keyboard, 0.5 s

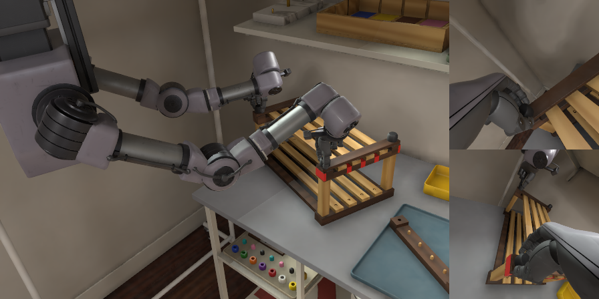R 210 695 985, 0 100 0, -2 0 100, 25, tips 16 27 125, 22 66 126, 5 68 125, -12 43 56, -28 40 51. L 53 694 1351, 1 100 -1, 38 -1 -92, 25, tips 15 -27 124, 22 -66 125, 5 -68 125, -12 -43 56, -28 -40 51. Base. Camera 924, -6 54 84, 99 11 0

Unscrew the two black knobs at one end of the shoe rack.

R> d1 w2 e57 z9 thumb 0 -3 0 index 1 5 0 middle 0 3 0 ring 0 -3 9 little 1 -2 7 L> a1 s1 e57 z9 thumb 0 4 0 index 1 -4 0 middle 0 -2 0 ring 0 2 9 little 0 2 7
